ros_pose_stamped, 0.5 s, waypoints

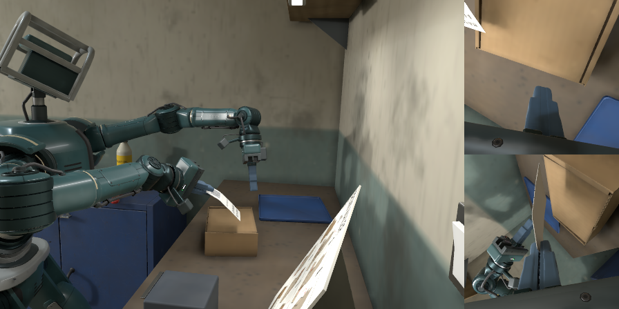R 470 -95 1076, 65 67 -36, -50 2 -86, 0. L 607 54 1044, 8 -28 -96, 4 96 -28, 0. Base. Camera 461 -1090 1352, 7 98 -18, 100 -7 3
right_pose: {position: {x: 0.4703, y: -0.0950, z: 1.0765}, orientation: {x: -0.690, y: 0.450, z: -0.108, w: 0.556}}
right_gripper: {position: 0.0002}
left_pose: {position: {x: 0.6069, y: 0.0544, z: 1.0443}, orientation: {x: 0.015, y: 0.989, z: -0.142, w: 0.042}}
left_gripper: {position: 0.0000}
base: {forward: 0.0000, left: 0.0000, turn_left: 0.000}

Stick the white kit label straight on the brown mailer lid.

right_pose: {position: {x: 0.5098, y: -0.0070, z: 1.0627}, orientation: {x: -0.691, y: 0.445, z: -0.108, w: 0.559}}
right_gripper: {position: 0.0000}
left_pose: {position: {x: 0.6070, y: 0.0545, z: 1.0445}, orientation: {x: 0.015, y: 0.989, z: -0.143, w: 0.042}}
base: {forward: 0.0000, left: -0.0001, turn_left: 0.000}
